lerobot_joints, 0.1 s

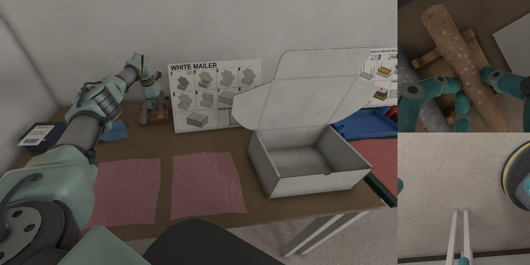R joints 78 25 80 118 40 139 -104, 172 -584 117, 0 0 -100, 0 100 0, 142, tips 0 -82 147, 71 41 147, -71 41 147. L joints 78 49 -65 36 -134 90 -92, 633 588 66, 29 8 -95, 61 -78 12, 22, tips 0 30 147, 8 -9 143, -12 -9 143. Torso joints 307. Base. Head 30 42. Camera 98 42 549, 64 37 -67, 50 -87 0
{"right_j1.pos": 77.8, "right_j2.pos": 24.5, "right_j3.pos": 80.2, "right_j4.pos": 117.9, "right_j5.pos": 39.9, "right_j6.pos": 139.1, "right_j7.pos": -104.3, "right_grip.pos": 100, "right_thumb_x.pos": 0.0, "right_thumb_y.pos": -81.8, "right_thumb_z.pos": 146.7, "right_index_x.pos": 70.7, "right_index_y.pos": 40.8, "right_index_z.pos": 146.7, "right_middle_x.pos": -70.7, "right_middle_y.pos": 40.8, "right_middle_z.pos": 146.7, "left_j1.pos": 78.0, "left_j2.pos": 48.6, "left_j3.pos": -65.0, "left_j4.pos": 36.4, "left_j5.pos": -134.3, "left_j6.pos": 89.9, "left_j7.pos": -91.8, "left_grip.pos": 15, "left_thumb_x.pos": 0.0, "left_thumb_y.pos": 30.4, "left_thumb_z.pos": 146.8, "left_index_x.pos": 7.7, "left_index_y.pos": -8.8, "left_index_z.pos": 143.4, "left_middle_x.pos": -11.7, "left_middle_y.pos": -8.6, "left_middle_z.pos": 143.1, "t1.pos": 307.3, "forward.pos": 0.0, "left.pos": 0.0, "turn_left.pos": 0.0, "pan.pos": 30.0, "tilt.pos": 42.1}

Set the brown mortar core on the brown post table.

{"right_j1.pos": 77.8, "right_j2.pos": 24.6, "right_j3.pos": 80.2, "right_j4.pos": 118.0, "right_j5.pos": 39.9, "right_j6.pos": 139.1, "right_j7.pos": -104.3, "right_grip.pos": 100, "right_thumb_x.pos": 0.0, "right_thumb_y.pos": -81.8, "right_thumb_z.pos": 146.7, "right_index_x.pos": 70.7, "right_index_y.pos": 40.8, "right_index_z.pos": 146.8, "right_middle_x.pos": -70.7, "right_middle_y.pos": 40.8, "right_middle_z.pos": 146.8, "left_j1.pos": 78.2, "left_j2.pos": 53.7, "left_j3.pos": -65.9, "left_j4.pos": 47.9, "left_j5.pos": -135.2, "left_j6.pos": 93.9, "left_j7.pos": -86.9, "left_grip.pos": 5, "left_thumb_x.pos": 0.0, "left_thumb_y.pos": 10.8, "left_thumb_z.pos": 139.3, "left_index_x.pos": 8.7, "left_index_y.pos": 7.2, "left_index_z.pos": 139.4, "left_middle_x.pos": -13.7, "left_middle_y.pos": 3.4, "left_middle_z.pos": 141.1, "t1.pos": 307.3, "forward.pos": 0.1, "left.pos": 0.0, "turn_left.pos": 0.0, "pan.pos": 29.9, "tilt.pos": 42.1}
